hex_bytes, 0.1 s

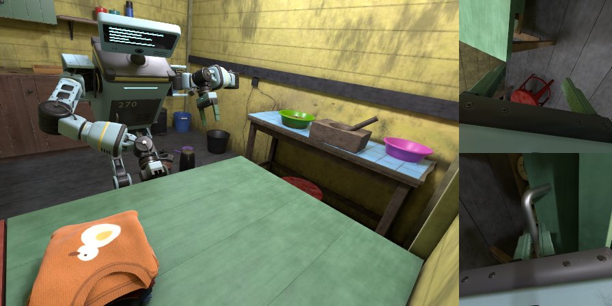R -192 511 682, 50 65 -57, 43 -76 -49, 12. L -53 302 1021, 30 88 -36, -57 47 67, 97. Base. Camera 1203, 5 41 91, 99 -12 0

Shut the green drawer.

7FC80D810800800800FF18008008008008008001F1800800800
